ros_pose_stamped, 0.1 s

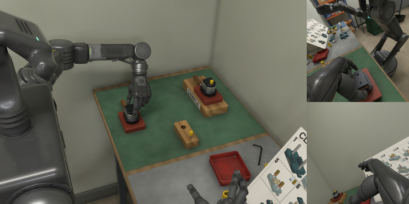R 395 -123 279, 33 93 -14, 89 -27 36, 96, tips 15 -12 123, 21 106 124, 4 106 125, -13 107 122, -28 104 102. L 343 432 80, -29 1 -96, 2 100 0, 44, tips 15 -7 124, 14 -87 125, 6 -44 72, -10 -40 63, -21 -39 58. Base. Camera 86 -552 955, 26 72 -64, 94 -33 0
right_pose: {position: {x: 0.3951, y: -0.1232, z: 0.2790}, orientation: {x: -0.525, y: -0.540, z: -0.599, w: 0.272}}
right_gripper: {position: 0.0960}
right_thumb: {thumb_x: 0.0149, thumb_y: -0.0120, thumb_z: 0.1231}
right_index: {index_x: 0.0211, index_y: 0.1056, index_z: 0.1242}
right_middle: {middle_x: 0.0039, middle_y: 0.1063, middle_z: 0.1253}
right_ring: {ring_x: -0.0125, ring_y: 0.1067, ring_z: 0.1216}
right_little: {little_x: -0.0281, little_y: 0.1044, little_z: 0.1022}
left_pose: {position: {x: 0.3431, y: 0.4316, z: 0.0796}, orientation: {x: -0.010, y: -0.989, z: -0.002, w: 0.148}}
left_gripper: {position: 0.0440}
left_thumb: {thumb_x: 0.0152, thumb_y: -0.0067, thumb_z: 0.1245}
left_index: {index_x: 0.0144, index_y: -0.0873, index_z: 0.1254}
left_middle: {middle_x: 0.0064, middle_y: -0.0441, middle_z: 0.0724}
left_ring: {ring_x: -0.0096, ring_y: -0.0403, ring_z: 0.0625}
left_little: {little_x: -0.0210, little_y: -0.0388, little_z: 0.0576}
base: {forward: 0.0000, left: 0.0000, turn_left: 0.000}

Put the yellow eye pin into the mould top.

right_pose: {position: {x: 0.3951, y: -0.1231, z: 0.2790}, orientation: {x: -0.525, y: -0.540, z: -0.599, w: 0.272}}
left_pose: {position: {x: 0.3436, y: 0.4313, z: 0.0806}, orientation: {x: -0.010, y: -0.989, z: -0.002, w: 0.148}}
left_gripper: {position: 0.0437}
left_thumb: {thumb_x: 0.0151, thumb_y: -0.0068, thumb_z: 0.1245}
left_index: {index_x: 0.0144, index_y: -0.0872, index_z: 0.1254}
left_middle: {middle_x: 0.0064, middle_y: -0.0436, middle_z: 0.0742}
left_ring: {ring_x: -0.0096, ring_y: -0.0403, ring_z: 0.0645}
left_little: {little_x: -0.0207, little_y: -0.0389, little_z: 0.0584}
base: {forward: -0.0001, left: 0.0001, turn_left: 0.000}
